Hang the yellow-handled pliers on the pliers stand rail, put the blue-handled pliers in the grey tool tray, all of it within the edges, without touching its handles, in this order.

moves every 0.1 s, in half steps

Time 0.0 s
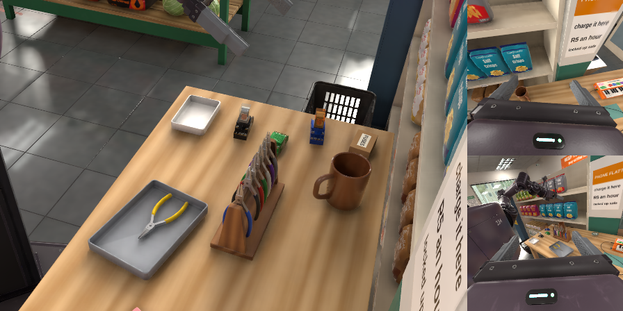C541 R377584372587507549547516413110e268625380 L513584414576550459447511416110e468554514

R499500502 L499498502500500500460
L496504502498496503460e497486493
L489514502497490508460e489462487
L478532504496480517500e483432468
R496498502 L466550503492468526500e478406445
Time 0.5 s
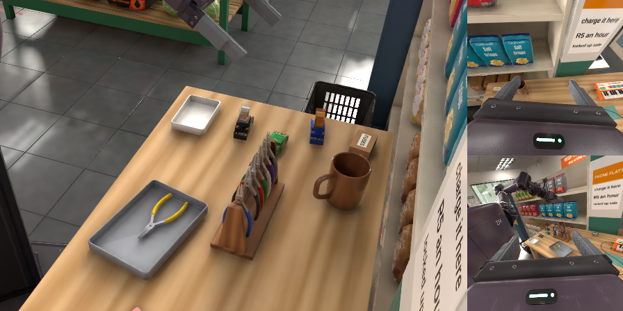C541 R377584372587507549547516413110e268625380 L510590414576556466457504410093e466546511

L459560503490462532460e473400427
L454566502489458536460e488422420
L453570501488456538473e507452421
L454572502488454538500
L454570502488456538500
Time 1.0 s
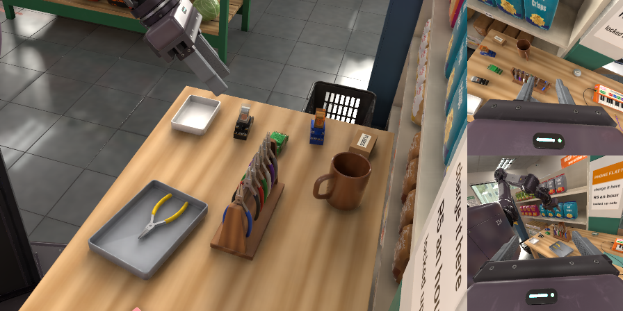C541 R376584372587507549547516413110e268625380 L497609413562577488499486401045e465528490

L452568503488456538500
L450566501488454538500
L448566500488454538500
L450568499486456537500
L451568497487458535500
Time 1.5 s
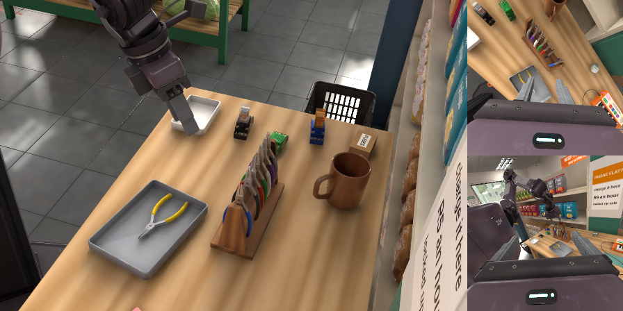C541 R376584372587507549547516413110e268625380 L483628413534594499546482413045e473531480

L455570498489460534500
L458572497490464532500
L462574498490468527500e543554491
L470576498491472523500e540558492
L475580497493476520500e535554488
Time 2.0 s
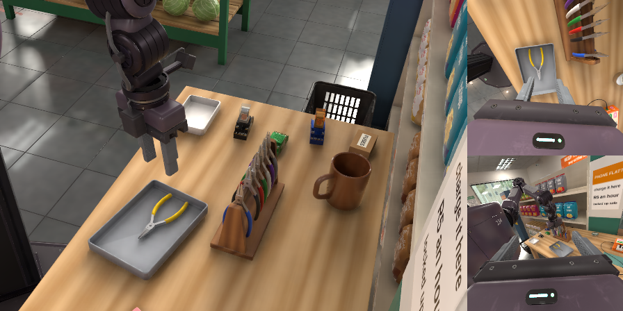C541 R377584372587507549547516413110e268625380 L473649412509600498575492434045e485544477

L478584499495480518500e529548484
L481582499495482514500e525544481
L484578498494484513500e521542481
L488564499495488511500e516534484
L492542501497492508500
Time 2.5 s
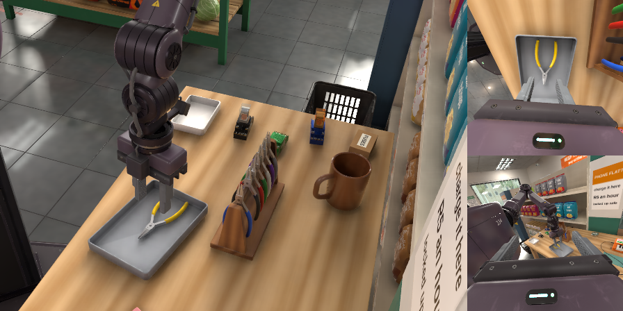C541 R377584372587507549547516413110e268625380 L469670411496600494584500446045e491556472

L494520501
L497506500
hold
hold
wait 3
L498496503
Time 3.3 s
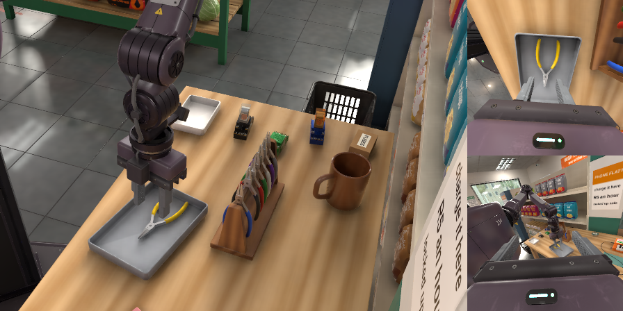C541 R377584372587507549547516413110e268625380 L469672411496600494585500447045e492558472

hold
hold
L499500502500500500477
L498504499
L498508496
L493516493
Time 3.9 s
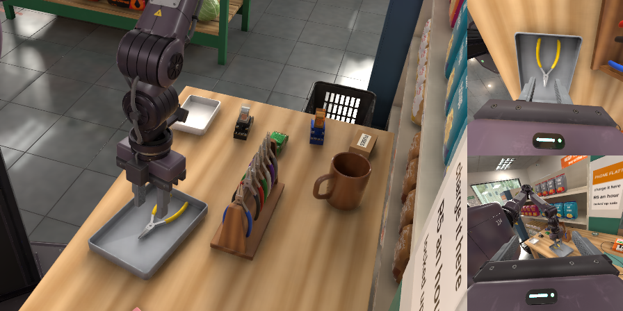C541 R377584372587507549547516413110e268625380 L469672410496600494585500447032e492557470

L492524487497498500500
L494526491
L496524495
L498524499
L499524502
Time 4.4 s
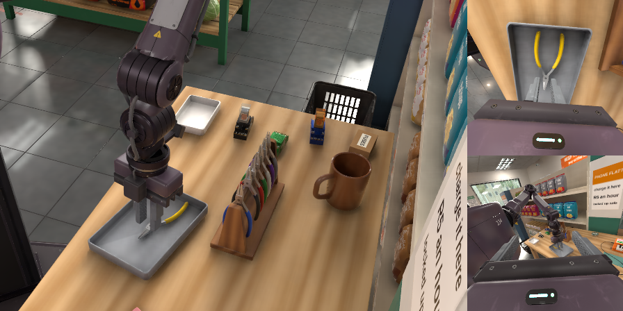C541 R377584372587507549547516413110e268625380 L468680408496600493585500447022e493560463

L499518502
L499510502
hold
L499500502
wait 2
L499498502500500500497
L499498502500500500496
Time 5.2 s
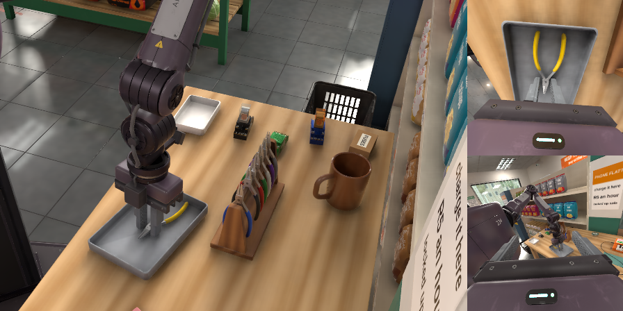C541 R377584372587507549547516413110e268625380 L467683408496600493585500447022e493561462

hold
hold
L499500502500500500497
hold
L499498502500500500497
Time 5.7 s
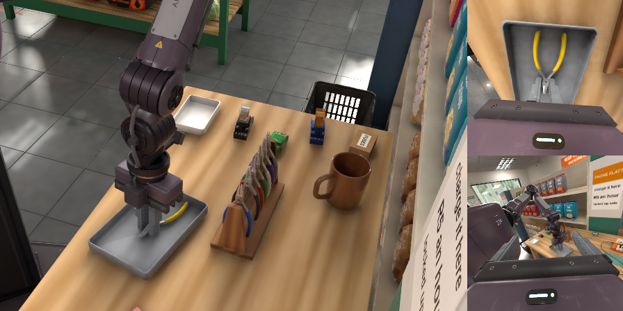C541 R377584372587507549547516413110e268625380 L467683408495600493585500447015e493561461

hold
hold
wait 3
L499488502502500497500
L500472503505500496500
L502452504510502493500
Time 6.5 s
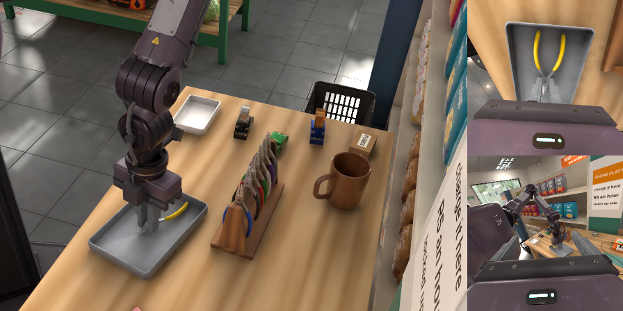C541 R377584372587507549547516413110e268625380 L467680408497600495585500447013e493559461

L505434506514502490500
L506422512518500488500
L511418520519500487500
L516414519513498492500
L523412516504496498500
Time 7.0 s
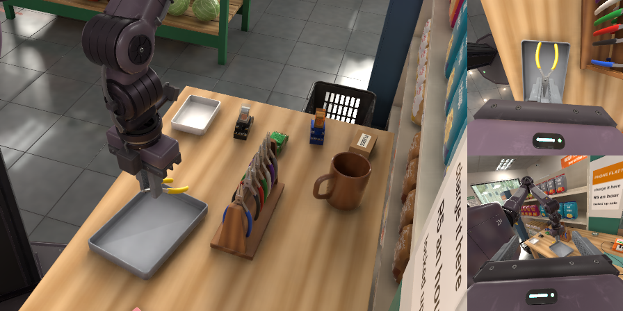C541 R376584372587507549547516413110e268625380 L470659411506599509585499447013e487546462

L530412509489492505500
L533414501478490511500e504544623
L528428498475492512500e507570608
L522446496479494509500e505568572
L519452494481494509500
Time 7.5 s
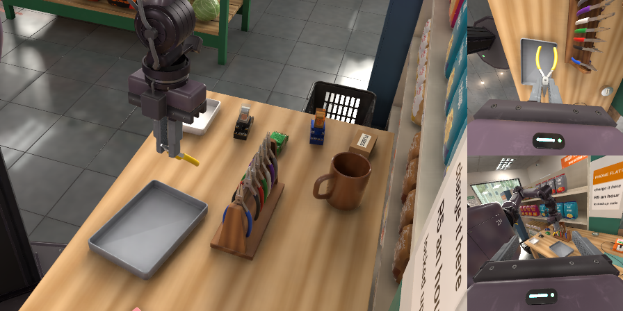C541 R377584373587507549547516413110e268625380 L478638411498600491589498454012e487558489

L516452494483494510500e500556542
L515458496484494508500e495536535
L516464499484494508500e485508536
L517466500483494507500e472482539
L517468500483494507500e466468537
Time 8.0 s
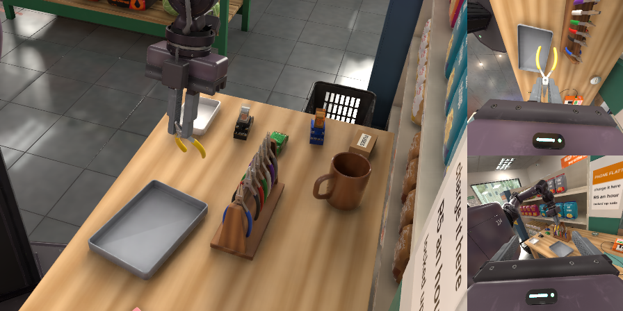C541 R377584372587507549547516413110e268625380 L483627410490596475591499459012e484565501

L516468499483494507500e466468535
L522472496481494509500e470478532
L528478495478492511500
L520488497483494507500
hold
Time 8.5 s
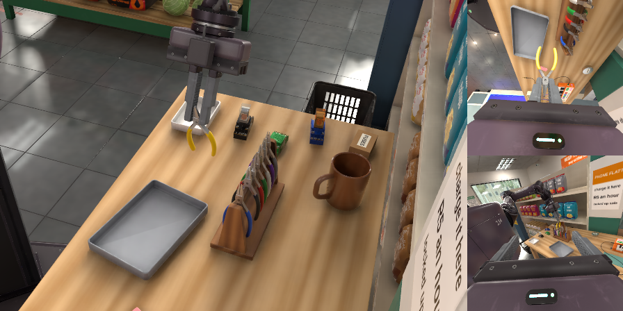C541 R377584372587507549547516413110e268625380 L489621409485589458594500465012e475560510

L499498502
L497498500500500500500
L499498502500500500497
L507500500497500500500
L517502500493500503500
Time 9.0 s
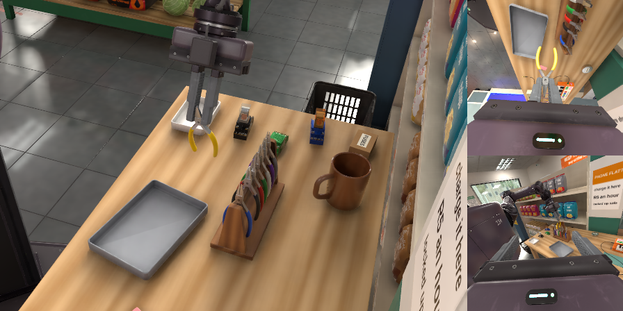C541 R377584372587507549547516413110e268625380 L490621408484589457594500465012e475560510

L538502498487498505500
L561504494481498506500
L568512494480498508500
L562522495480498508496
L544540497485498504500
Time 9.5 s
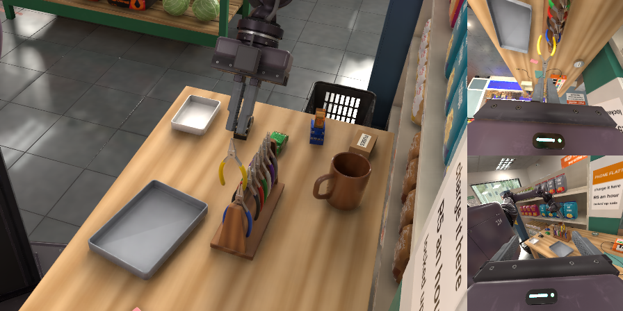C541 R377584372587507549547516413110e268625380 L505625407479580443594500466006e476562510

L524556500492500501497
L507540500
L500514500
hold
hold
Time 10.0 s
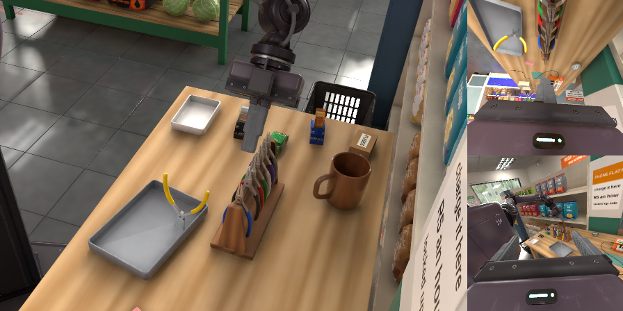C541 R377584372587507549547516413110e268625380 L509633406479577440594500466000e477564509

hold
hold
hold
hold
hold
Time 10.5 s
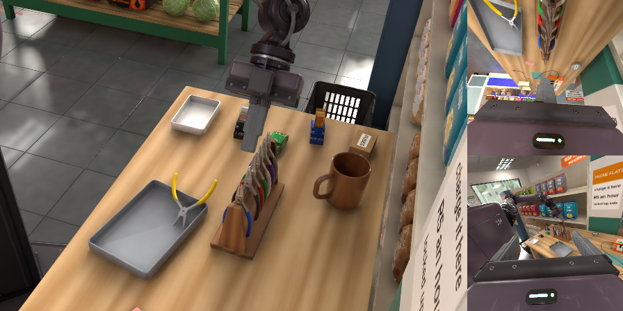C541 R377584372587507549547516413110e268625380 L509633406479577440594500466000e477564509

hold
L496500502500500500530
L488504504507500497500
L475508507513498495500
L455518515525496488500
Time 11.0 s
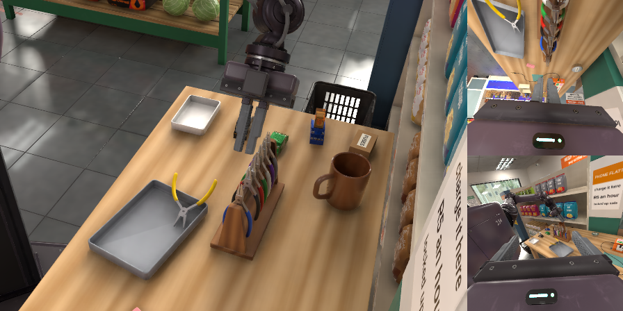C541 R377584372587507549547516413110e268625380 L506634407480581444594500467015e477563509

L439526521538494485500
L429532524544494482500
L428536525545494481500
L438542525540496482500e546542449
L452546520532496486500e546554442
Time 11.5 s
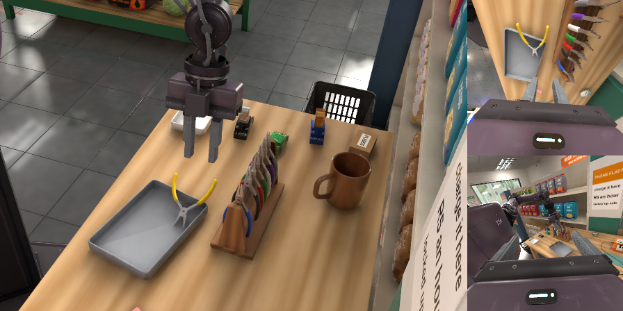C541 R377584372587507549547516413110e268625380 L489644413498598478596496471030e484567501

L470540515523496492500e536554452
L486528510512498496500
L491522506507500497500e513528482
L491522506505500496500e510520483
L493522507507498497500e507500483
